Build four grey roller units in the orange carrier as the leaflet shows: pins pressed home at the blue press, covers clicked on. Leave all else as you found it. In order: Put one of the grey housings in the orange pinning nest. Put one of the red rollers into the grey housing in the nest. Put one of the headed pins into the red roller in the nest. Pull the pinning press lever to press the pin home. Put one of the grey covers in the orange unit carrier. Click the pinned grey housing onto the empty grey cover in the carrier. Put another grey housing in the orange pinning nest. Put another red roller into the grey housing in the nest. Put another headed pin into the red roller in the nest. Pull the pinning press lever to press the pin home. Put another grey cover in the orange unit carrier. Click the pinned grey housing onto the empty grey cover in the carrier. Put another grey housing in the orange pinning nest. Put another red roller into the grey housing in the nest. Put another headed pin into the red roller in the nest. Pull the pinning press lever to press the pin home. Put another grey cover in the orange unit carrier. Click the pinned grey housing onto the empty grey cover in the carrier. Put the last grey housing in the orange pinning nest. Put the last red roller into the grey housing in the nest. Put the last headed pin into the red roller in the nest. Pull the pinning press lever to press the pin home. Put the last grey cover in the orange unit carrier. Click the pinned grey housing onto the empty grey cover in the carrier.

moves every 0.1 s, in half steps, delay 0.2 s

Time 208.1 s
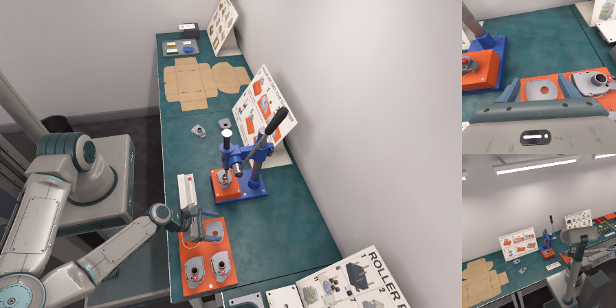C551 R493707337576564514517502401079e403626267

R501454543486462533492e569328609
R494454545478458526500e560336631
R483454545470452519500e548348652
R478458541468454512495e534368662
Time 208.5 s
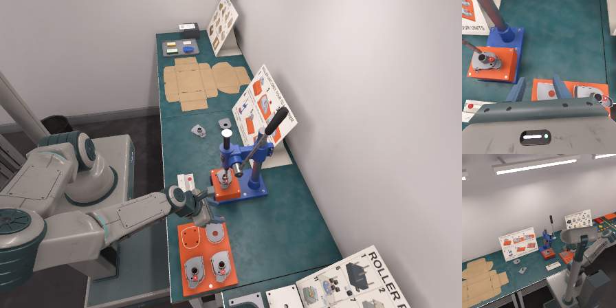C551 R494696344557579523536501407056e418588284

R481464534472460507500e518400647
R481472527473464505500e503430618
R482474525475466504500e492460567
R476470531471458504496e482480521
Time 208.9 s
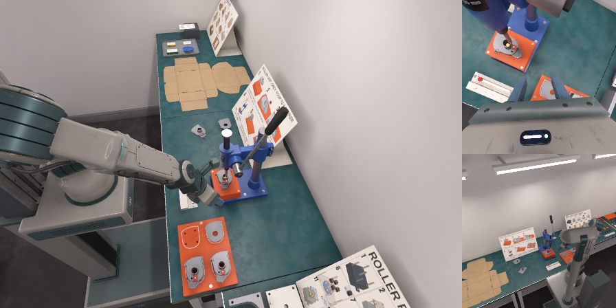C551 R491686354540589521565488425051e425560316

R467462537462444505500
R462456544455436507497
R462456550454432509500
R464460551455432511497
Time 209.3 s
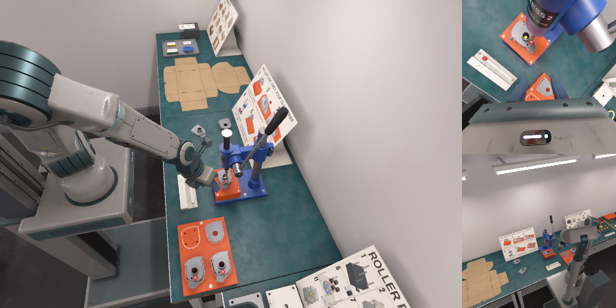C551 R487679360533594512584476451047e422554325

R469466548455432513500
R476476553452434514497
R485488558452436514500
R502508558453446510500e599538543
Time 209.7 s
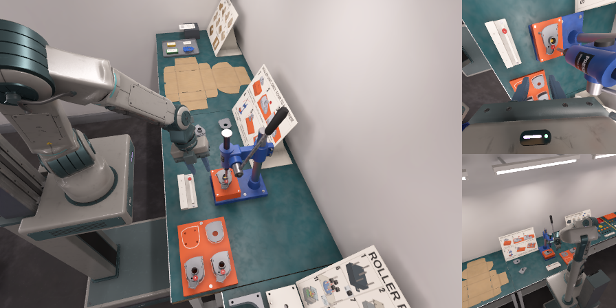C551 R478669372525596491596476514041e420550333

R521536553458460504500e623560554
R537558550463472497500e628572575
R550576548468484488500e622586592
R559588541473492481497e609596596
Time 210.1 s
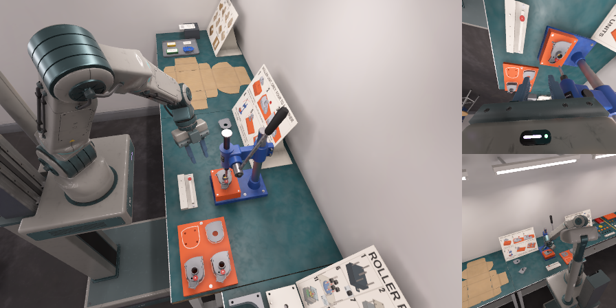C551 R477671384526591468583496555038e440558343

R560588529477496481497e586594585
R553572513484498486500e561578561
R540548491493498491500e534548523
R527526478e514522497
